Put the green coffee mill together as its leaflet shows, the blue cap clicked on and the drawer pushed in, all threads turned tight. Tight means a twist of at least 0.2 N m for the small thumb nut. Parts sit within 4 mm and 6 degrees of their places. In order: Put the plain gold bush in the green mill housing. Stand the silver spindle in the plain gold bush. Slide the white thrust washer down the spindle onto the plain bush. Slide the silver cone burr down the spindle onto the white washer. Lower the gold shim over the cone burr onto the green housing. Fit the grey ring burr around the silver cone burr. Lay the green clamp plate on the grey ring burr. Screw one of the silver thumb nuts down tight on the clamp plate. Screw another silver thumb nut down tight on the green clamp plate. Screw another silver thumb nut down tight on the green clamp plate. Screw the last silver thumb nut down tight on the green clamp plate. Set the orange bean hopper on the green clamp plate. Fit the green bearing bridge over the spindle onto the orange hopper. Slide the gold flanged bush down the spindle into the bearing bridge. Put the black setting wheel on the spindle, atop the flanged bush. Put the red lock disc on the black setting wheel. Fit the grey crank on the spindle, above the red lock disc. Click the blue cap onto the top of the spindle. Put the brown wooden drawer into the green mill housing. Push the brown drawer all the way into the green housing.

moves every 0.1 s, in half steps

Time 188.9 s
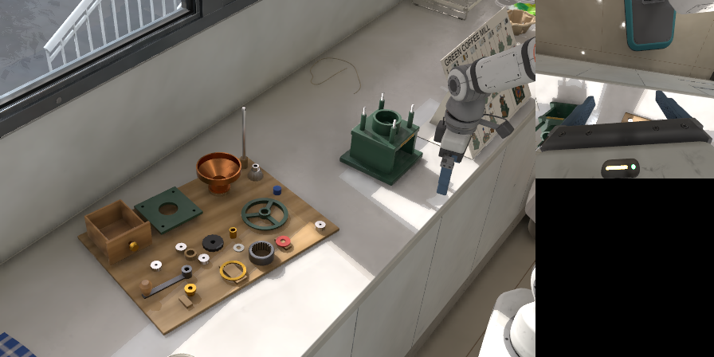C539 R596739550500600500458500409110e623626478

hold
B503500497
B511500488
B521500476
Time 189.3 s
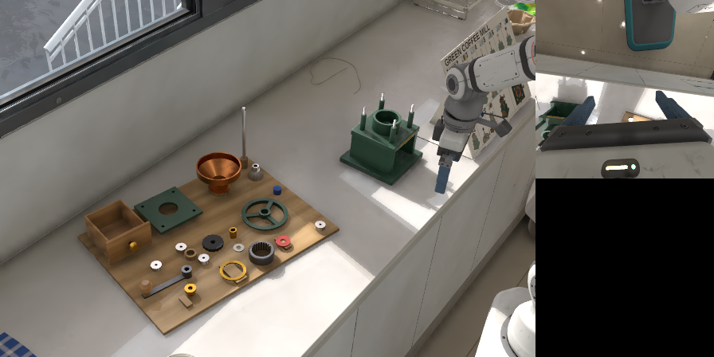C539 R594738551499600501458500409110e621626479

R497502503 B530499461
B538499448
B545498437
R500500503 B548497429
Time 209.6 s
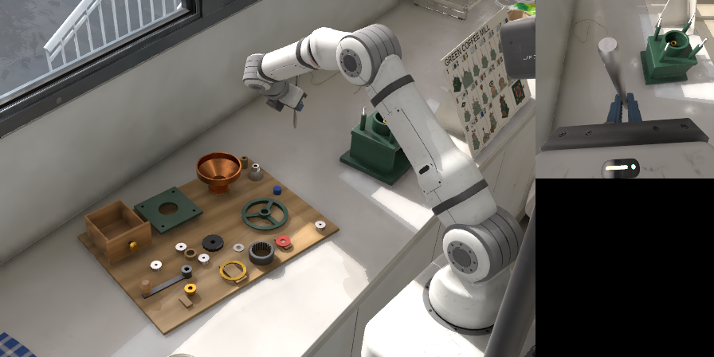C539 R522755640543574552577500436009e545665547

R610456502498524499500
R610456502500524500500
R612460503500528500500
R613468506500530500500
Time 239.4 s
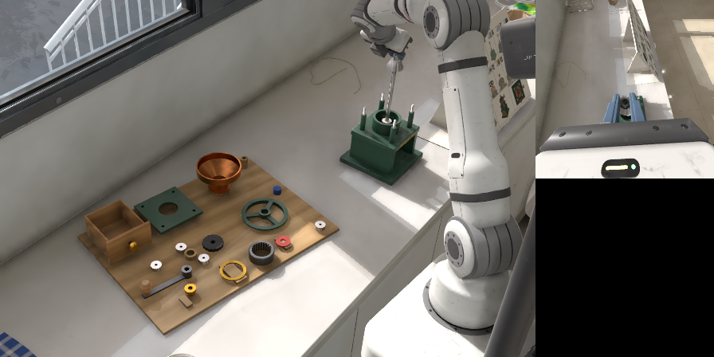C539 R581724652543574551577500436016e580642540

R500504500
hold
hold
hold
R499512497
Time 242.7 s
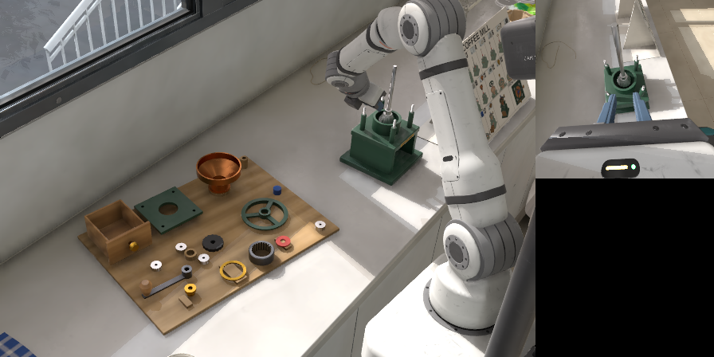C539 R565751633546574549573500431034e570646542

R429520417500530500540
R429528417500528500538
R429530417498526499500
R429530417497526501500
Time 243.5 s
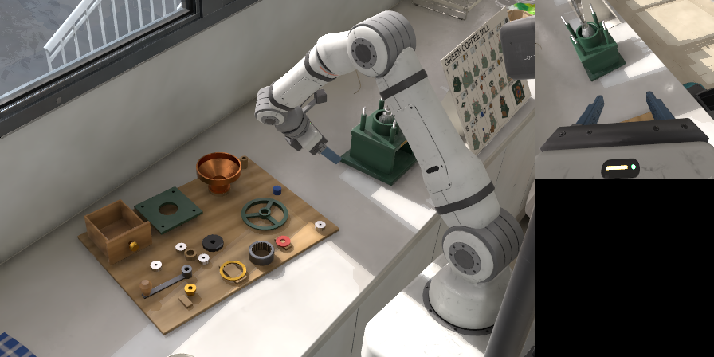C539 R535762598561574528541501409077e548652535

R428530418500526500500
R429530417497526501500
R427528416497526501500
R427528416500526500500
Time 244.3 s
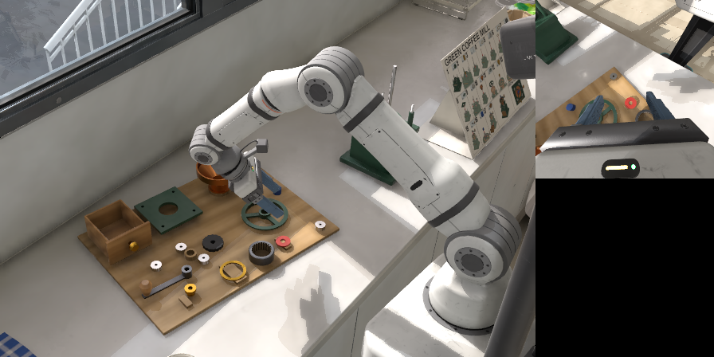C539 R504774563567574504505500400077e526666526

R424530417500528500500
R426532417499528502500
R431542422499526502500
R437552430500522500500
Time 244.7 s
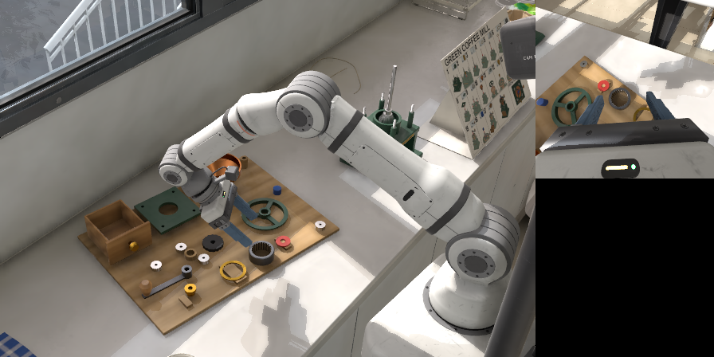C539 R489781546566574491487501401077e517676522

R450562446500514500500
R464564461
R478550477
R489534487499500502500
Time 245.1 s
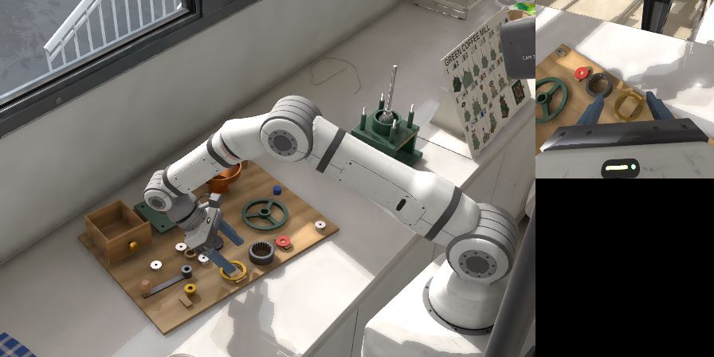C539 R482792538566574489482501402077e510688519

R494520494
R498510499
R500504500
hold
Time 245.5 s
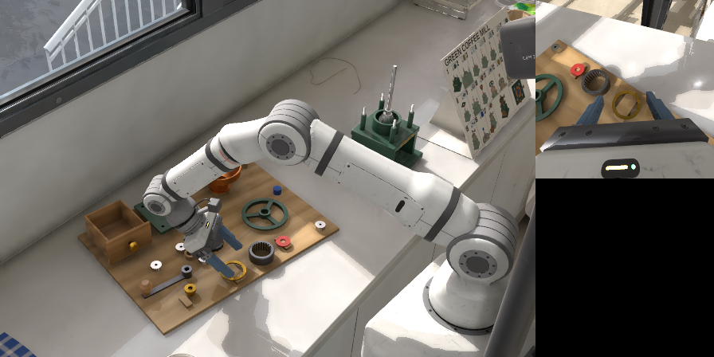C539 R482795538566574489483500402077e509690519

R500500500
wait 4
R500506500
R501516498
R501524498
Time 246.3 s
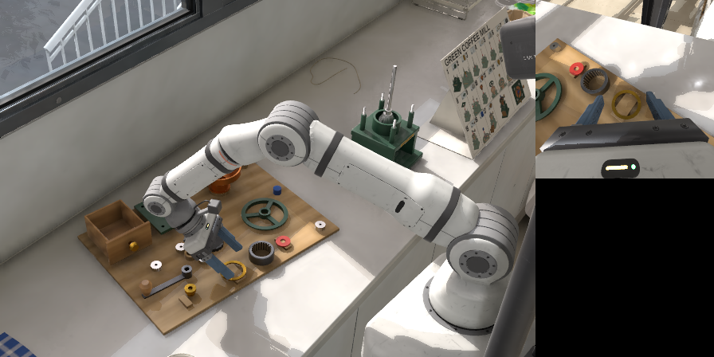C539 R482796538566574489482500402077e508691519

R501528498
R500524500
R500516500
R500508500
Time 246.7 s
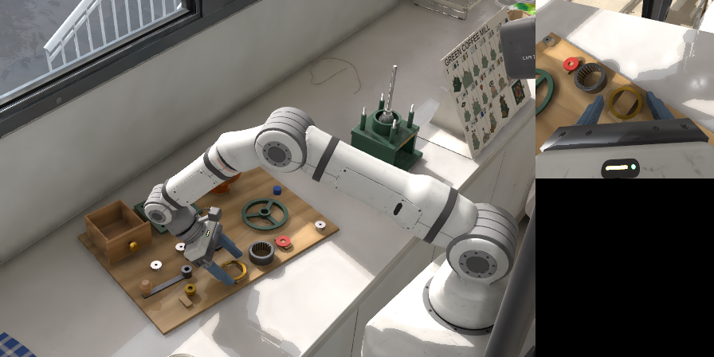C539 R482801538566574488483500402077e507694520

hold
hold
R500500500500500500460
R500500500500500500460
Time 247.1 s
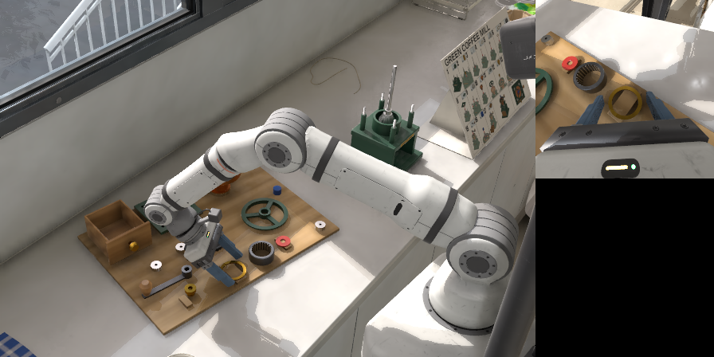C539 R482802538566574489482500402071e507695520

R500500500500500500460
R500500500500500500460
R500500500500500500490
R500500500500500500490
R500500500500500500490
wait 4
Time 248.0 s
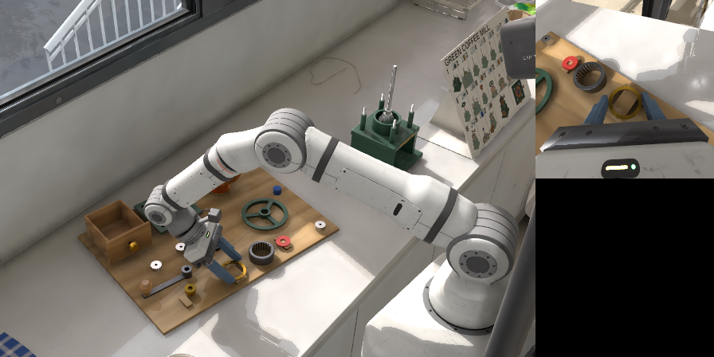C539 R482802538566574489482500402060e507695520

R500488500
R502472501
R508446506
R517428518
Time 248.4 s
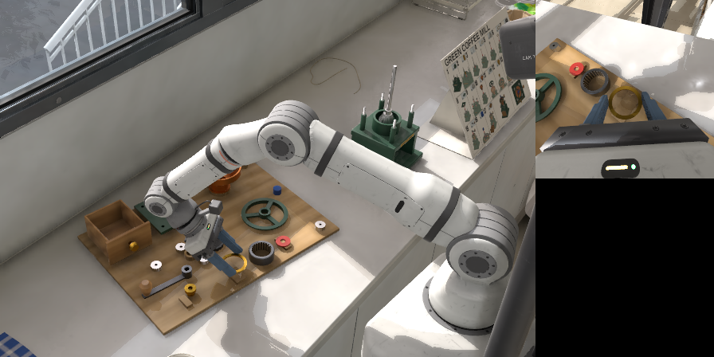C539 R483794539566575489483500402060e509690519

R537426540500496500500
R554432561498492499500
R563440572498490499500
R566442576501490498500
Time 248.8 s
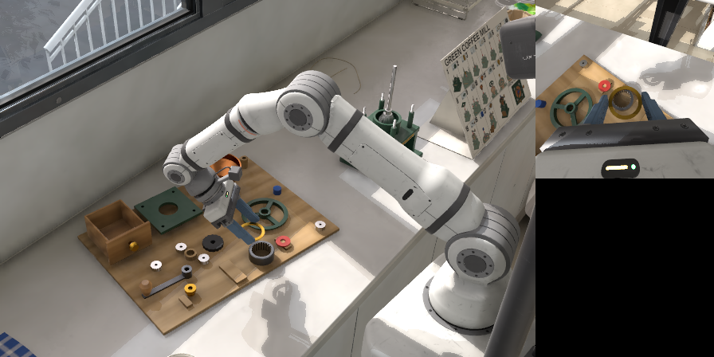C539 R494780552566575492488499401060e517677524

R569444575501490498500
R569444575501490498500
R568444577500490500500
R566444576500490500500
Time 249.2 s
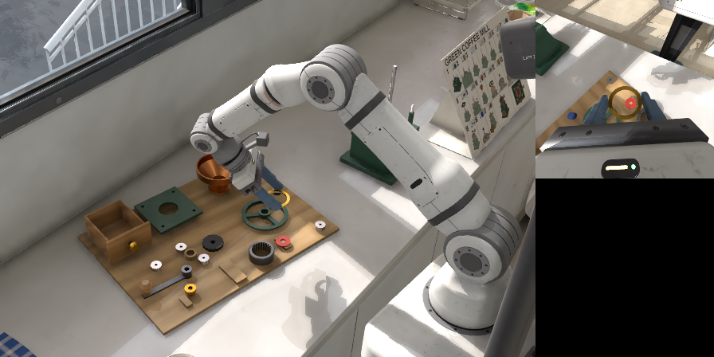C539 R508769568566575496495500400060e528666529

R566444576501490498500
R566446576501490498500
R566444576501490498500
R566444576500490500500
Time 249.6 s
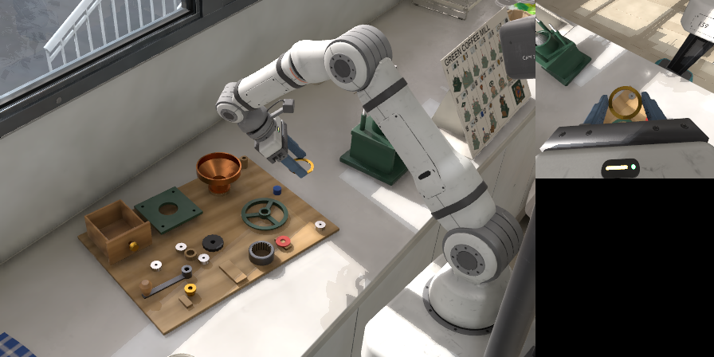C539 R522757584567574501502500400060e538659534

R567444574500492500500
R567444574501492498500
R566444576501490498500
R566446576501490498500
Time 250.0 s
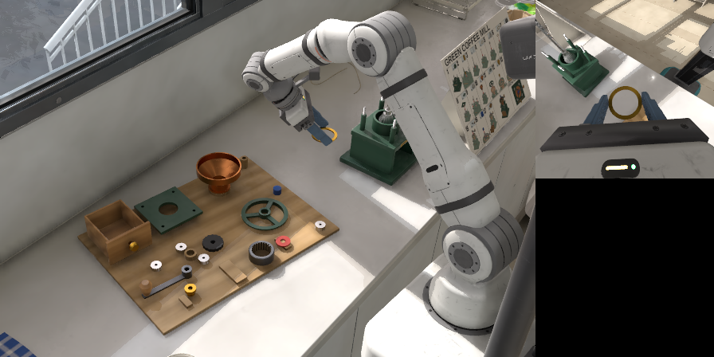C539 R536746600567574505508500400060e548653537

R566444576500490500500
R566444576500490500500
R566444576502490501500
R567446574503492499500
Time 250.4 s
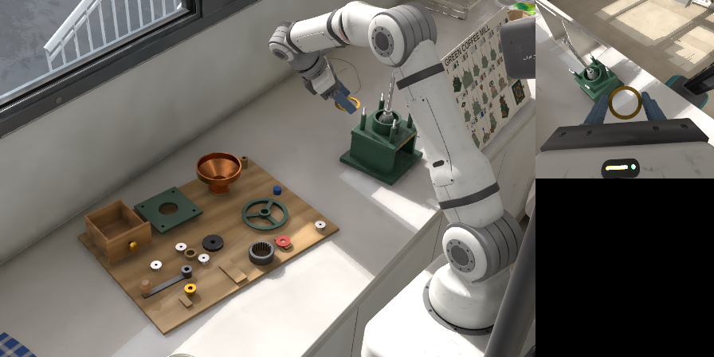C539 R550734616566575510515500401060e558650540

R566446576501490498500
R568450577501490498500
R570458581500492500500
R572472582500494500500
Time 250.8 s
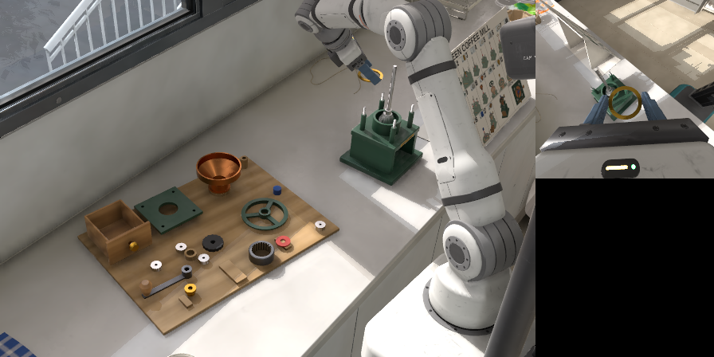C539 R565724632565575513521500402060e565650544

R574488583
R572502582
R564516571
R549530556
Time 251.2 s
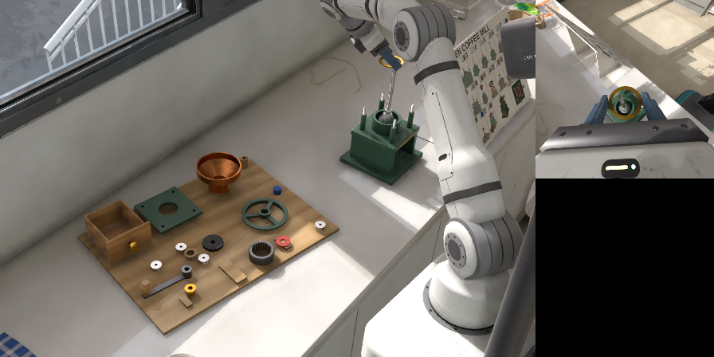C539 R579726648565575514521500402060e571656554

R527548530
R509564509
R500584500
R499598497
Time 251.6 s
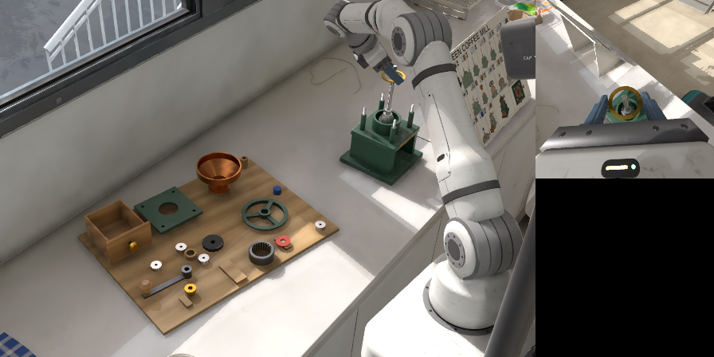C539 R581741651565574514522500402060e571662559

R499596497
R499578497
R499552497
R500532500
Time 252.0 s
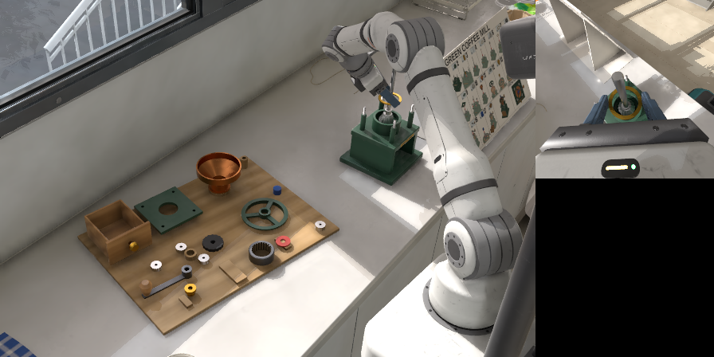C539 R581756650565574514522500402060e569668563

R500514500
R500506500
hold
hold
hold
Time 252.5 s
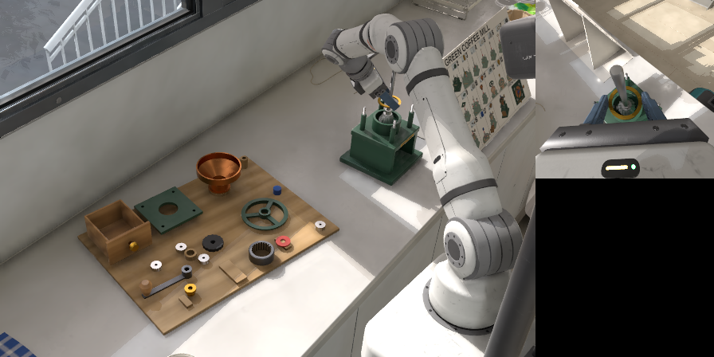C539 R581757650565574514522500402060e569669564

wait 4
R500502500
R500508500
R500512500
R501512498
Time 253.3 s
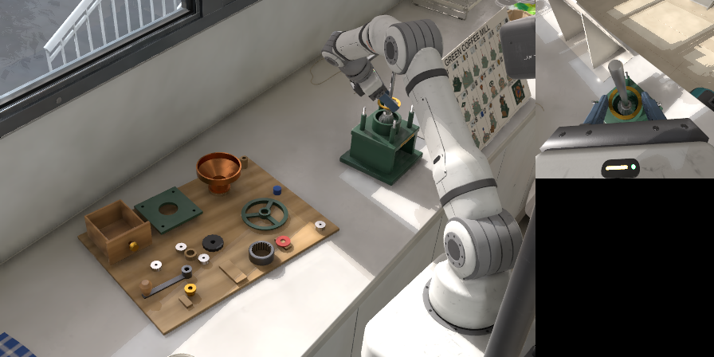C539 R581759650565574514522500402060e569670565

R501510498
R500510500
R500512500
R500512500
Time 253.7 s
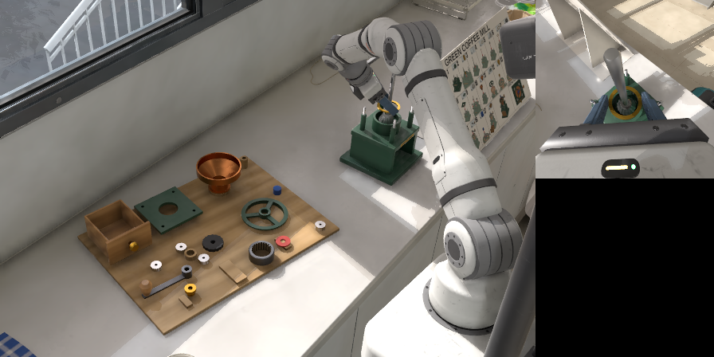C539 R581761650565574514522500402060e569671565

R500510500
R502510501
R502512501
R501512498
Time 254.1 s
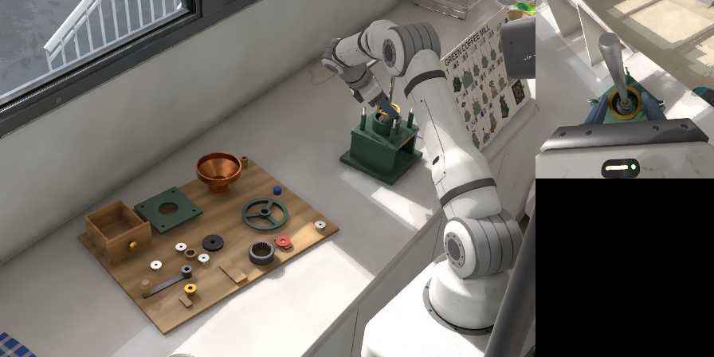C539 R581764650565574514522500402060e569672566

R501510498
R500510500
R500512500
R500512500
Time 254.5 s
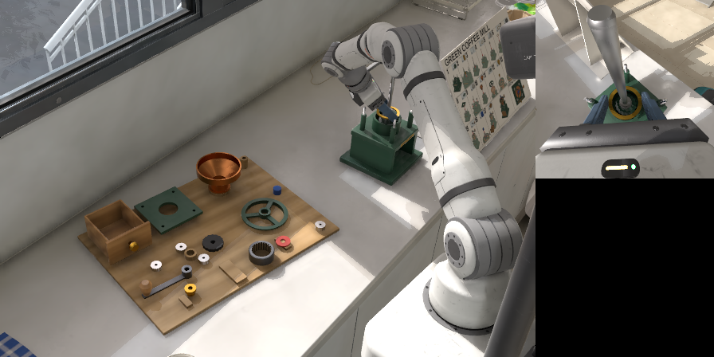C539 R581766650565574514522500402060e568673567

R500510500
R500510500
R500512500
R500512500
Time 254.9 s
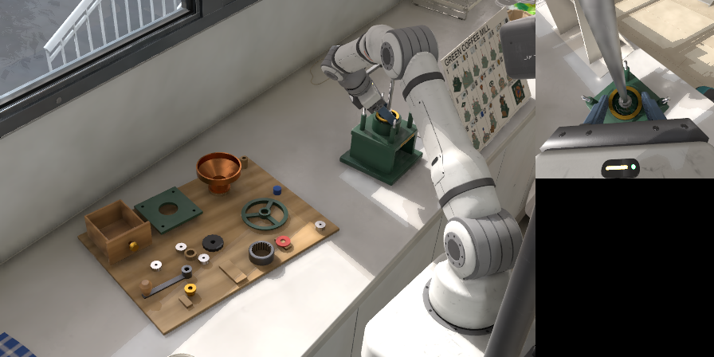C539 R581768650565574514522500402060e568675567

R500508500
R500500500
hold
hold
hold
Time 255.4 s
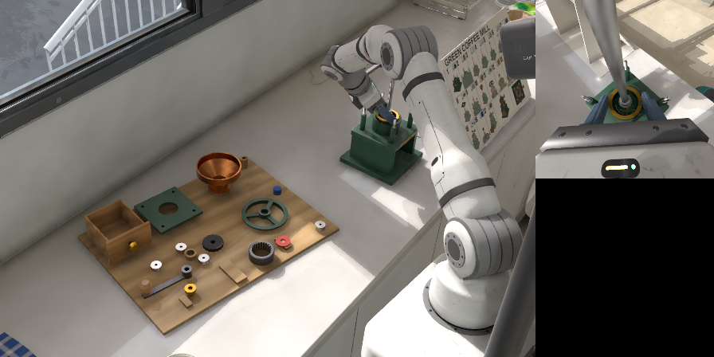C539 R581768650565574514522500402060e568675567

hold
hold
R501500498500500500510
R501500498500500500508
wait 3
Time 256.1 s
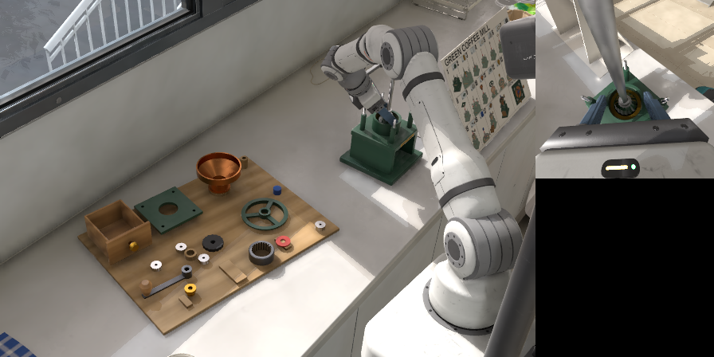C539 R581768650565574514522500402068e568675567

hold
R496496500
R489486499
R476470494
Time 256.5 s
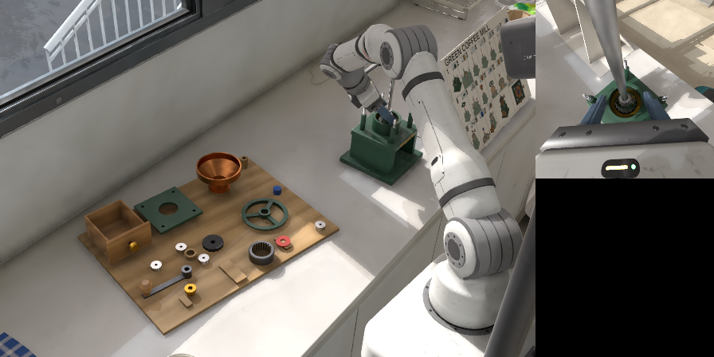C539 R580767650565574514521500402068e568674567

R458450489
R441440480
R426442465
R421460444500500500509
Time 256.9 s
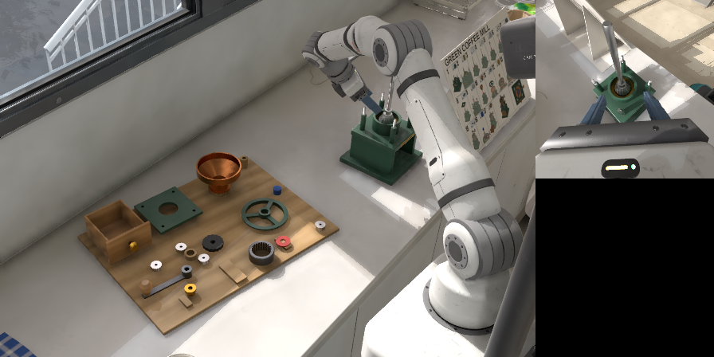C539 R566755644565574515522500402068e563669562

R424488425
R430512415
R433524410
R435526409
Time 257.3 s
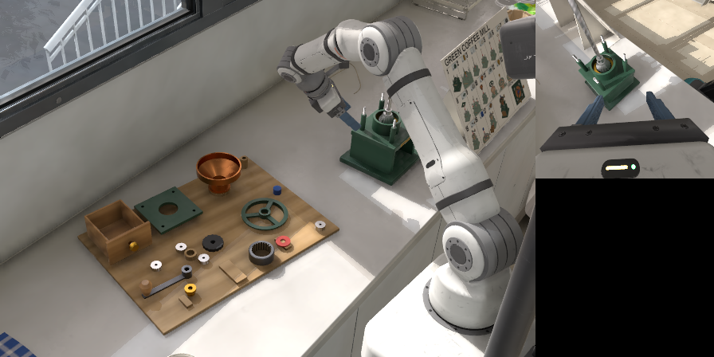C539 R552758626565574515522500402077e555663553

R435526409
R435528409
R435528409
R435526409
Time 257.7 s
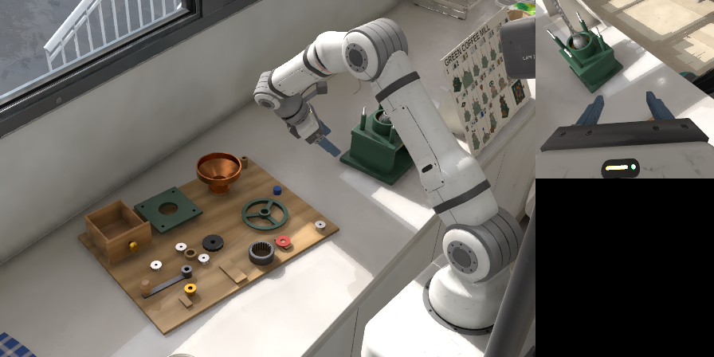C539 R538763607566574515522500402077e547661545

R435526409
R434526411
R434528411
R435528409
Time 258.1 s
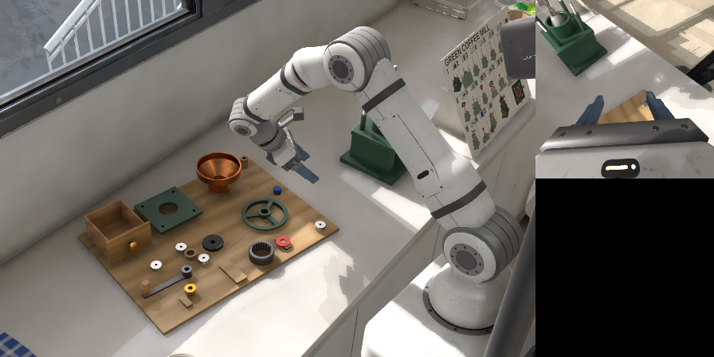C539 R524769588566574515522500402077e538661537

R435526409
R435526409
R435528409
R436532411
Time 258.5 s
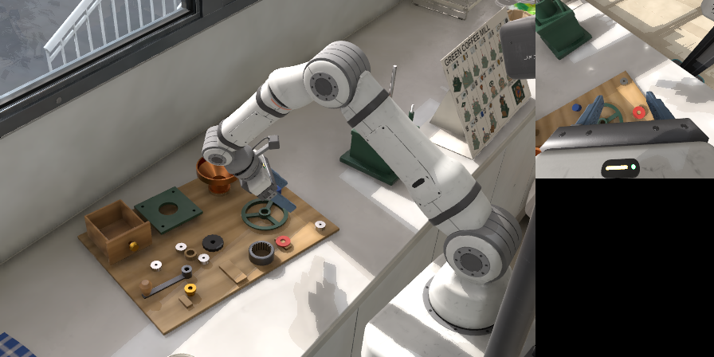C539 R510775569566574515522500402077e529664528

R439542415
R447554426
R459564442
R472560460
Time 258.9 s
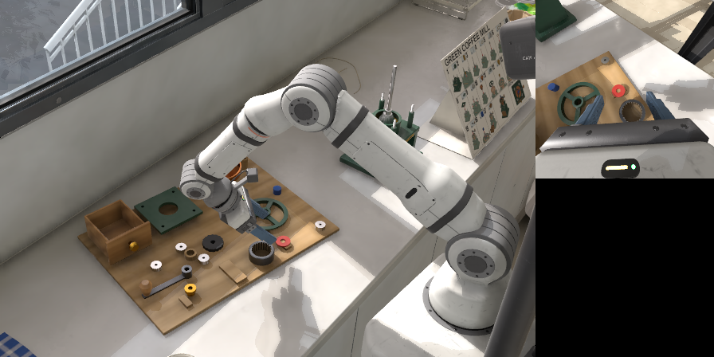C539 R500787555566574514522500402077e519672521

R483546477
R492528489
R496516495
hold
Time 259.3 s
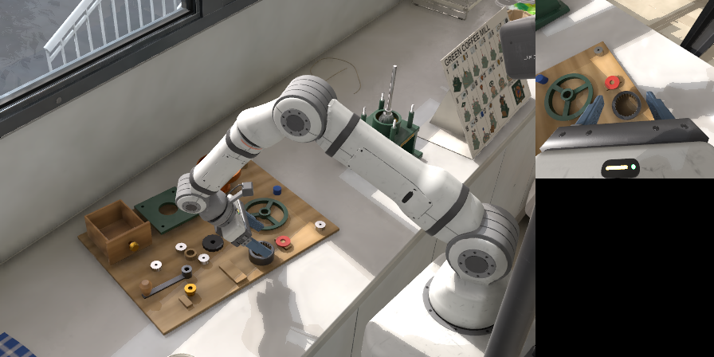C539 R498792552566574514521500402077e515677520

R500502500
hold
hold
R500500500
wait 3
R501506498
R499516497
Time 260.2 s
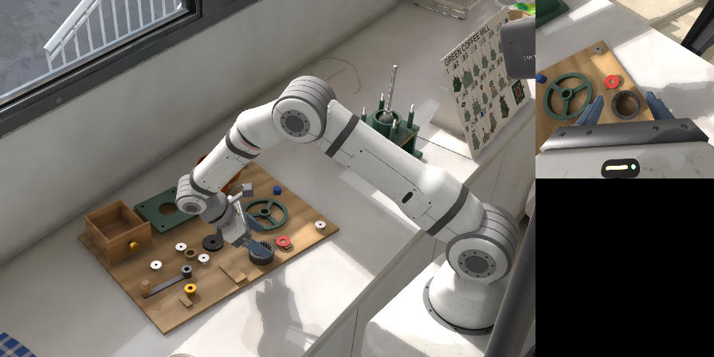C539 R498793552565574514521500402077e515678520

R499524497
R501528498
R501522498
R500516500
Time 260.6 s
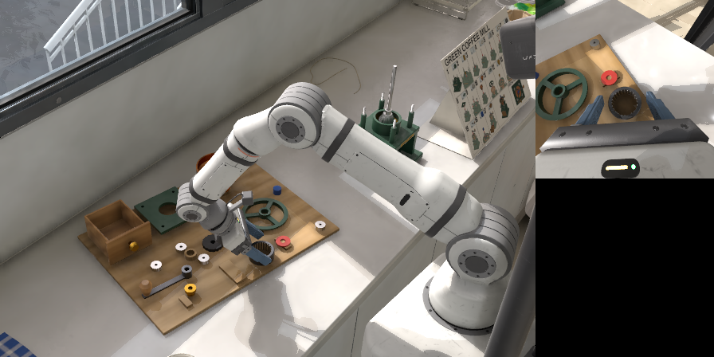C539 R498798552566574514521500402077e513681521

R500508500
R500504500
R500502500
R500502500502500501460
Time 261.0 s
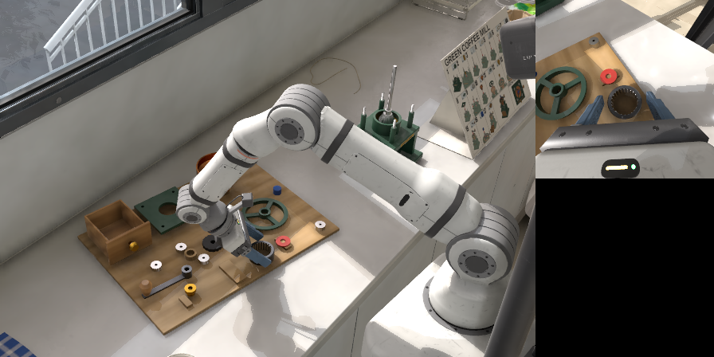C539 R498799552565574514521500402077e513682521

R500500500502500501460
R500498500500500500460
R500498500500500500460
R502500501500500500490
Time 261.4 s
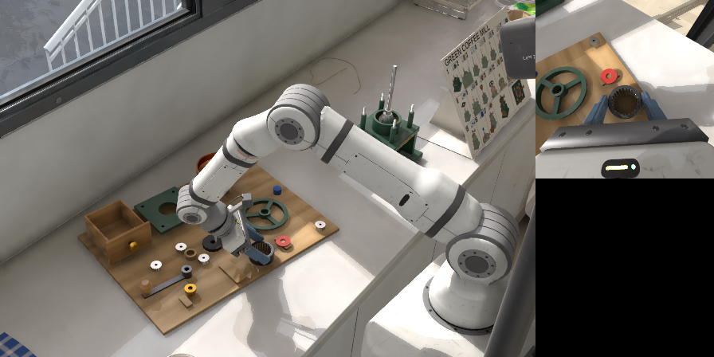C539 R498799552565574515521500402060e513682521

R500500500500500500490
R500500500500500500490
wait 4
R501488498
R502472501
